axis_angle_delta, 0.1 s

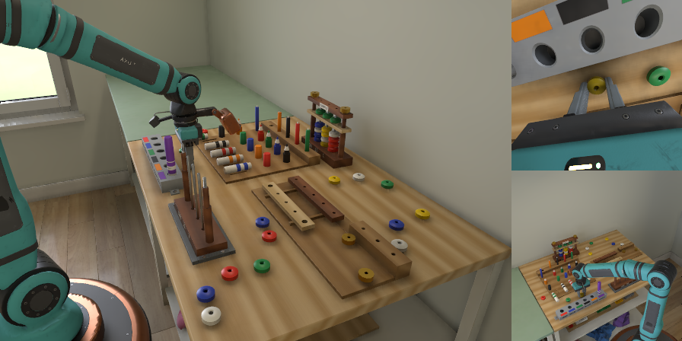R 535 127 773, 0 0 -100, 23 97 0, 31. Base. Camera 135 -838 1258, 49 74 -45, 83 -56 -1

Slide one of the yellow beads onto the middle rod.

position: 0.0 0.0 0.6; rotation: 0.44 -0.89 -0.13 0.1; gripper: 0.0
base: 0.0 0.0 0.0
